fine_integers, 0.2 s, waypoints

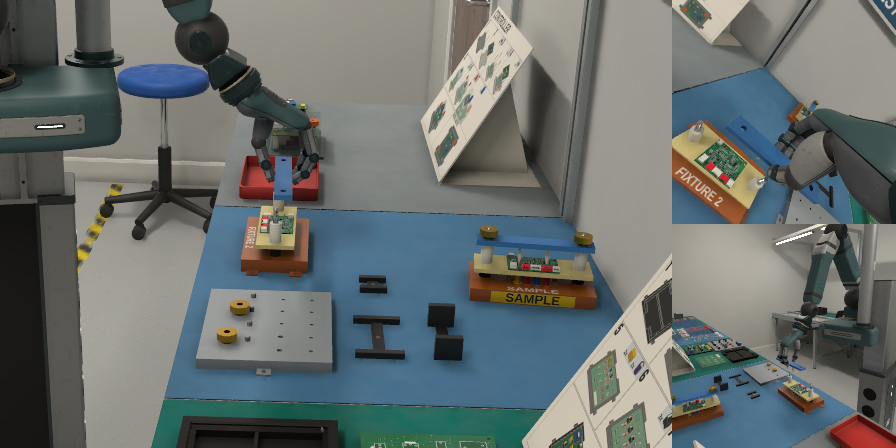R 126 439 145, 1 3 -100, 18 98 3, 20, tips 15 28 124, 24 63 125, 6 63 125. Base. Camera 1680 135 679, -91 23 -36, 23 97 4
12614,43878,14542,2908,31239,514,2008,1463,2829,12400,2373,6336,12497,588,6337,12510,0,0,0

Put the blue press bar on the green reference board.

12672,43880,14546,2914,31247,512,524,1723,5470,11432,2182,5012,12035,510,4950,11914,-3523,0,-2
